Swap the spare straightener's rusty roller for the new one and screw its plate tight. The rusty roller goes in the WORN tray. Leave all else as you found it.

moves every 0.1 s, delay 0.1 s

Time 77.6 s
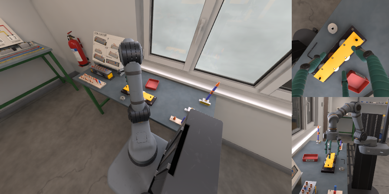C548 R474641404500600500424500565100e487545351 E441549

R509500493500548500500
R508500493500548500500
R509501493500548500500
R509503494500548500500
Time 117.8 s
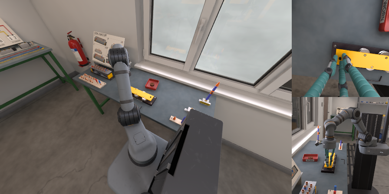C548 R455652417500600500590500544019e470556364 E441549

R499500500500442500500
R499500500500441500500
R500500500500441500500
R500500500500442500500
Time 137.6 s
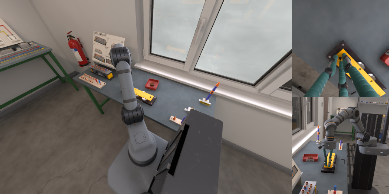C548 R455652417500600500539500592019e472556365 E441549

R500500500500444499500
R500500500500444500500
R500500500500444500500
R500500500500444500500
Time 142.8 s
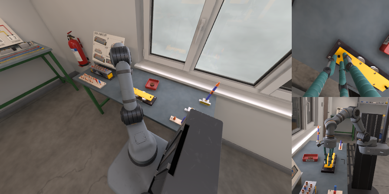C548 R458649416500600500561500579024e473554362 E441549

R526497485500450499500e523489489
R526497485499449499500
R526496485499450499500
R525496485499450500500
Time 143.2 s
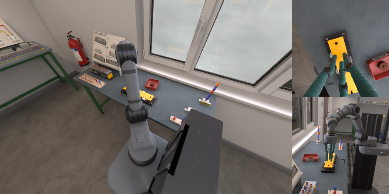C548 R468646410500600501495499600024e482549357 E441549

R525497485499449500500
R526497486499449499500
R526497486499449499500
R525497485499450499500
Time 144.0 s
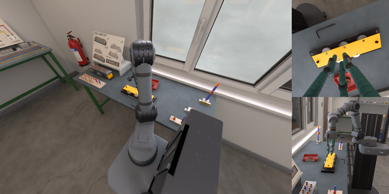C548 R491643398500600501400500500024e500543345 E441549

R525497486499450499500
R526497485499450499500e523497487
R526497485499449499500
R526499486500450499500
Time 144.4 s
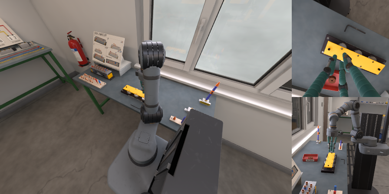C548 R502642392500600500427500432024e509541339 E441549

R521506488500459500500
R515513490499469500500
R508510496499482499500
R502504499
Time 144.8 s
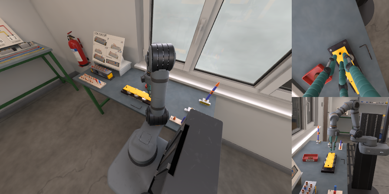C548 R511644387500600500480500402024e516541336 E441549

R500500500
hold
R500501500500501500497
R499509500
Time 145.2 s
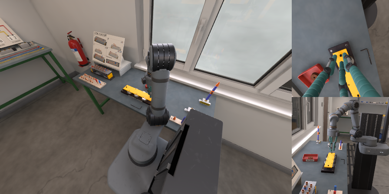C548 R512645386500600500486500401024e516541336 E441549

R498516500500500500494
R499516500
R500511500
hold
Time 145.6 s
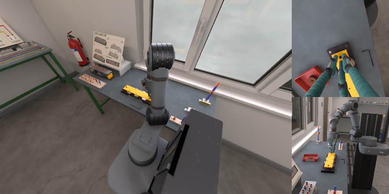C548 R511651386501600500486500401018e516542339 E441549

R500501500
hold
R500500500500500500482
hold
hold
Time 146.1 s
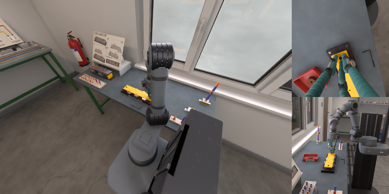C548 R511652386500600500486500401018e516542340 E441549

hold
hold
hold
hold
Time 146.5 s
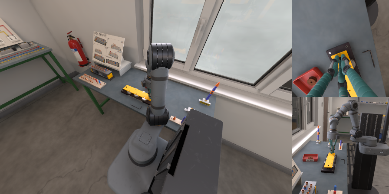C548 R511652386500600500486500401009e516542340 E441549

hold
R500500501500512500500
R500500501500534501500
R500500501501549501500
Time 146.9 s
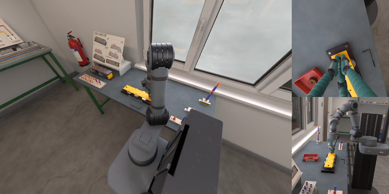C548 R511652386500600500479500402008e515542340 E441549

R500500501501554500500
R500500501500555500500
R500500501500555501500
R500500501501555501500
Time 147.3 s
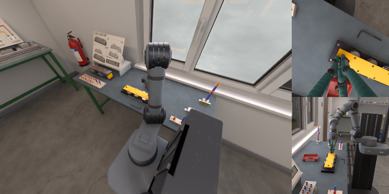C548 R511652386500600500417500445008e513542340 E441549

R500500501501554500500e495500499
R500500501500554500500
R500500501500555501500
R500500501501555501500
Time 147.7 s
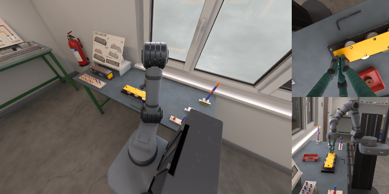C548 R511652386500600500403500523008e510541340 E441549

R500500501501555500500
R500500501500555500500
R500500501500555500500
R500500501501554500500
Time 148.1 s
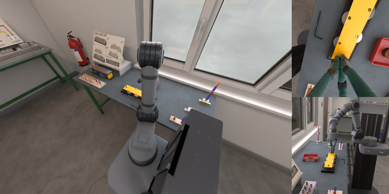C548 R511652386500600500451500587008e507541341 E441549

R501500501501554500500
R501500501500555500500e495500501
R501500501500555500500
R501500501501555500500
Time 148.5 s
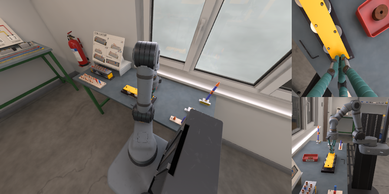C548 R511652386500600500530500595008e503541341 E441549

R501500501501555500500
R501500501500555500500
R501500501500555501500
R501500501500542500500
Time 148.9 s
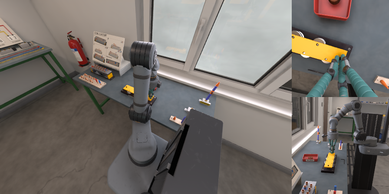C548 R511652386500600500590500543008e500542342 E441549

R501500501500520500500
hold
hold
R501500501501500499510
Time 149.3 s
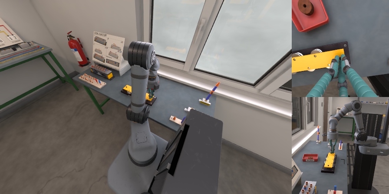C548 R511652386500600499600500506009e498542342 E441549

hold
R501500500500499500500
hold
R500500500500496500500
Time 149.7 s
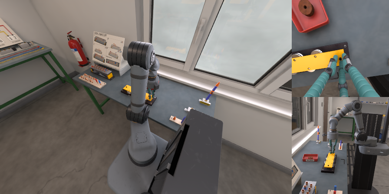C548 R511652386500600500600500506019e498542341 E441549

R499500500500476500500
R499500500500454499500
R500500500500443499500e510498499
R500500500499442500500
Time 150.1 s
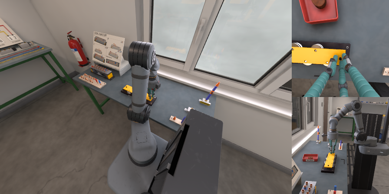C548 R511652386500600500592499540019e499542341 E441549

R500500500499442500500
R499500500500442500500
R499500500500441500500
R500500500500442500500
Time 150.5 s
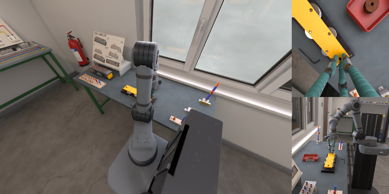C548 R511652386501600500529500596019e503541341 E441549

R500500500500442500500
R500500500500442500500
R500500500500442500500
R500500500500442500500e512501499
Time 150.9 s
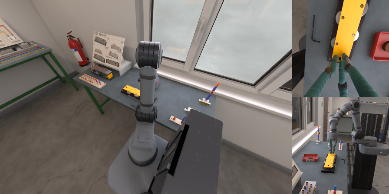C548 R511652386500600500445500583019e506541340 E441549

R500500500499441500500
R500500500499441500500
R500500500500442500500
R500500500500442500500
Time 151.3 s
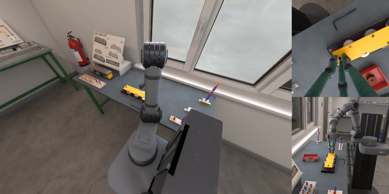C548 R511652386500600500401500511019e510542340 E441549

R500500500500442500500
R500500500500442500500
R500500500500442499500
R500500500500442499500
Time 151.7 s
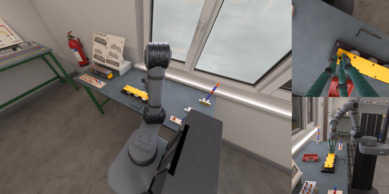C548 R511652386500600500428500431019e513542340 E441549

R500500500500442500500
R500500500500442500500
R500500500500442500500
R500500500500446499481
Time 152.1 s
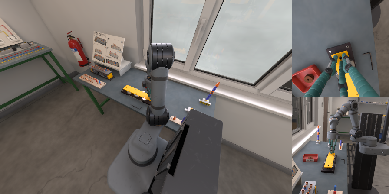C548 R511652386500600500506500400019e516542340 E441549

R500500500500466499500
R500500500500487500500
hold
hold
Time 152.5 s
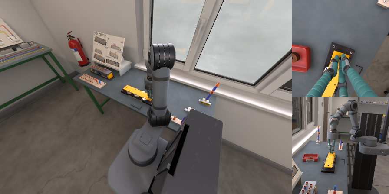C548 R511652386500600500555500417010e517543340 E441549

hold
R499500501500505500500
R499500501500525500500
R499500501500546501500
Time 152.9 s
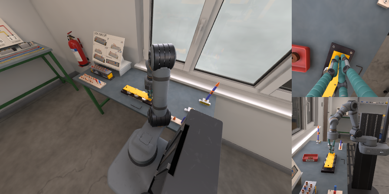C548 R511652386500600500554500416009e517543340 E441549

R499500501501557501500e498500499
R499500501501559501500
R499500501500559501500
R499500501500559501500
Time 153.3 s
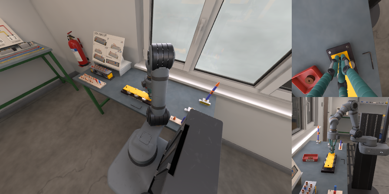C548 R511652386500600500481500402009e516542340 E441549

R499500501500559500500
R499500501500559501500
R499500501501559501500
R499500501501559500500
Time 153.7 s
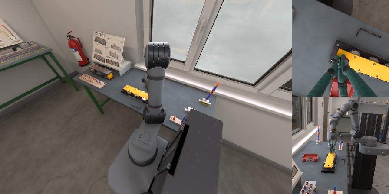C548 R511652386500600499412500452009e513542340 E441549

R499500501500559500500
R499500501500559501500e495500500
R500500501501559501500
R500500501501559501500
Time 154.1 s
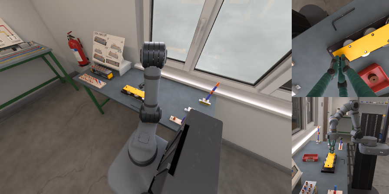C548 R511652386500600499407501536009e510541340 E441549

R500500501501559500500
R500500501500559500500
R500500501500558500500
R500500501501558500500
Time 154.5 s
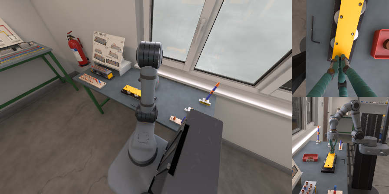C548 R511652386500600500468500595009e506541341 E441549

R500500501501558500500
R500500501500559500500e494500502
R500500501500559501500
R500500501501558501500
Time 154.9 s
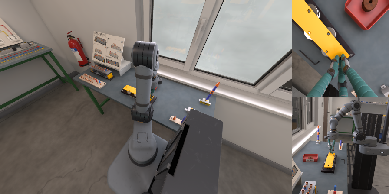C548 R511652386500600500552500585008e502541341 E441549

R500500501501558500500
R500500501500554500500
R500500501500534500500
hold
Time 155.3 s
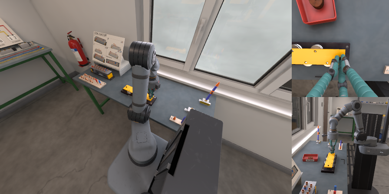C548 R511652386500600500599500517009e499542342 E441549

R500499501500502500500
hold
hold
R500499501500499500510
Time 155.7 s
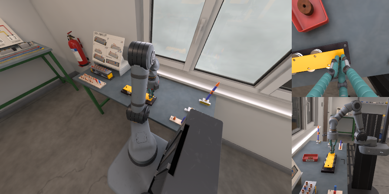C548 R511652386500600500600500505009e498542342 E441549

hold
hold
hold
R500501499500496500500
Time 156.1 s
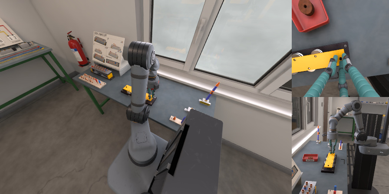C548 R511652387500600500600500506019e498542342 E441549

R500501500500476500500
R500500500500454500500
R500500500500443499500
R500500500500442499500e511498497
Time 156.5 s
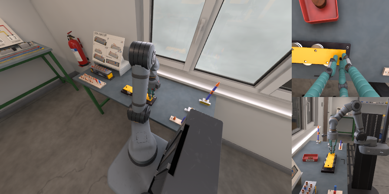C548 R511652386500600500592500540019e499542342 E441549

R500500500500442500500
R501500500500442500500
R500500500500442500500
R499500500499442500500
